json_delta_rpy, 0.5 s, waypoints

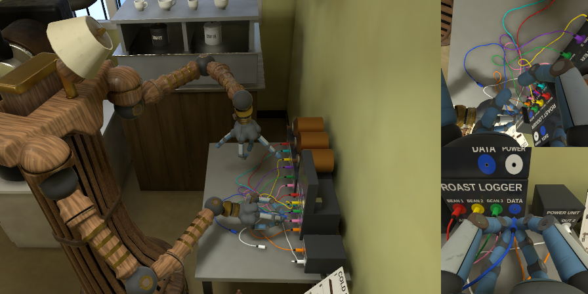R 794 115 121, 93 26 -24, 3 -73 -69, 8, tips 0 -19 178, 16 0 178, 2 9 180, -10 0 178. L 596 330 252, 9 -1 -100, 9 100 0, 23, tips 0 21 162, 146 0 157, 0 -21 163, -145 0 159. Base. Camera 915 -870 1328, -27 72 -64, 95 31 -5

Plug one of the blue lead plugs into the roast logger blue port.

{"right": {"position": {"x": 25.4, "y": 4.9, "z": -4.3}, "rotation": {"roll": 0.7, "pitch": -2.9, "yaw": 1.7}, "grip": 0.00, "thumb": {"thumb_x": 0.0, "thumb_y": 12.9, "thumb_z": -7.1}, "index": {"index_x": -20.2, "index_y": -0.6, "index_z": -12.5}, "middle": {"middle_x": -1.5, "middle_y": -24.9, "middle_z": -16.9}, "ring": {"ring_x": 22.9, "ring_y": 0.6, "ring_z": -14.5}}, "left": {"position": {"x": 0.5, "y": 0.4, "z": -0.3}, "rotation": {"roll": 0.0, "pitch": 0.0, "yaw": 0.1}, "thumb": {"thumb_x": 0.0, "thumb_y": -0.1, "thumb_z": 0.0}, "index": {"index_x": 0.4, "index_y": 0.0, "index_z": -0.2}, "middle": {"middle_x": 0.0, "middle_y": 0.1, "middle_z": 0.0}, "ring": {"ring_x": -0.7, "ring_y": 0.0, "ring_z": -1.1}}}
